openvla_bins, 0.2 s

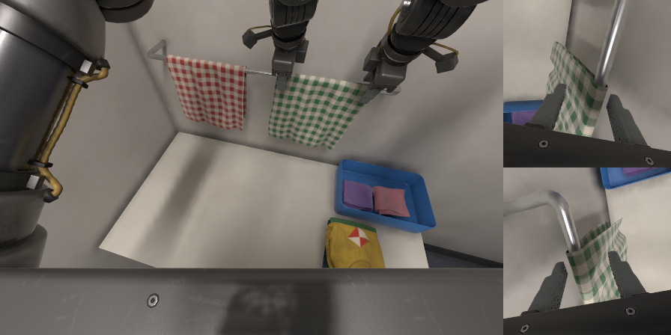R 304 -208 488, 12 17 98, -25 96 -14, 54. L 93 -257 523, 11 17 98, 25 -96 14, 54. Base. Head 0 56. Camera 759, 0 -56 -83

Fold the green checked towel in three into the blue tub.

129 129 137 128 128 128 124 129 129 137 128 128 128 124 128 128 128 128 128
